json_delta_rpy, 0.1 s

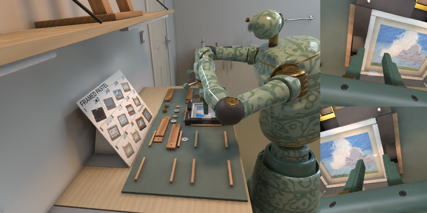R 440 10 75, 0 10 -99, -1 -99 -10, 34. L 436 158 72, -1 -10 -99, 0 -100 10, 33. Base. Camera 414 1149 531, 22 -89 -40, -98 -19 -10

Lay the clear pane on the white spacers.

{"right": {"position": {"x": 0.0, "y": 0.1, "z": -5.5}, "rotation": {"roll": -0.5, "pitch": 0.4, "yaw": -0.1}, "grip": 0.27}, "left": {"position": {"x": 0.0, "y": -1.0, "z": -6.6}, "rotation": {"roll": 0.0, "pitch": 0.3, "yaw": -0.3}, "grip": 0.27}}
